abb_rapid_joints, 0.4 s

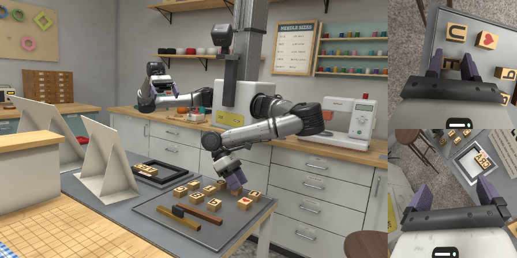R joints 78 32 -48 113 -83 76 2, 471 -36 307, 11 77 -63, 98 -20 -8, 94. L joints 96 57 -114 109 -106 110 161, 445 419 44, -21 62 -76, 95 33 0, 41. Torso joints 270. Base. Camera 1122 1004 409, -61 -77 -20, -79 61 6
T_ROB_R: MoveAbsJ [77.6,32.3,-47.5,112.6,-82.7,76.1,2.4], vmax, fine, tool0;
T_ROB_R: g_MoveTo 94.0;
T_ROB_L: MoveAbsJ [96.3,57.3,-114.0,109.2,-106.3,110.0,160.5], vmax, fine, tool0;
T_ROB_L: g_MoveTo 40.7;
Set_torso [270.3];
Set_base [0.0,0.0,0.0];

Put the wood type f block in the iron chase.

T_ROB_R: MoveAbsJ [77.5,32.3,-47.5,112.7,-82.8,76.1,2.4], vmax, fine, tool0;
T_ROB_L: MoveAbsJ [103.5,57.7,-116.2,111.9,-104.1,110.1,156.0], vmax, fine, tool0;
T_ROB_L: g_MoveTo 29.7;
Set_torso [271.2];
Set_base [0.1,-0.2,0.0];
